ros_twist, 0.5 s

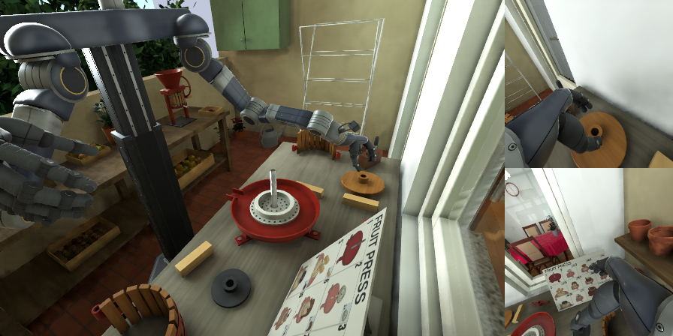R 503 -291 424, 28 73 -62, 94 -35 1, 96, tips 15 -12 123, 21 106 124, 4 106 125, -13 107 122, -28 104 102. L 630 455 99, 44 3 -90, -23 -96 -14, 57, tips 15 -11 125, 23 -83 125, 6 -83 125, -10 -40 66, -21 -39 59. Base. Camera 841 -332 563, -60 60 -53, 74 66 -8

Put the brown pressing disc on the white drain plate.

right_twist: {linear: {x: 0.000, y: 0.000, z: 0.000}, angular: {x: 0.00, y: 0.00, z: 0.00}}
right_gripper: {position: 0.096}
right_thumb: {thumb_x: 0.000, thumb_y: 0.000, thumb_z: 0.000}
right_index: {index_x: 0.000, index_y: 0.000, index_z: 0.000}
right_middle: {middle_x: 0.000, middle_y: 0.000, middle_z: 0.000}
right_ring: {ring_x: 0.000, ring_y: 0.000, ring_z: 0.000}
right_little: {little_x: 0.000, little_y: 0.000, little_z: 0.000}
left_twist: {linear: {x: 0.001, y: 0.003, z: -0.013}, angular: {x: -0.01, y: 0.00, z: 0.03}}
left_gripper: {position: 0.057}
left_thumb: {thumb_x: 0.000, thumb_y: 0.000, thumb_z: 0.000}
left_index: {index_x: 0.000, index_y: 0.000, index_z: 0.000}
left_middle: {middle_x: 0.000, middle_y: 0.000, middle_z: 0.000}
left_ring: {ring_x: 0.000, ring_y: 0.000, ring_z: 0.000}
left_little: {little_x: 0.000, little_y: 0.000, little_z: 0.000}
cmd_vel: {linear: {x: 0.000, y: 0.000}, angular: {z: 0.000}}
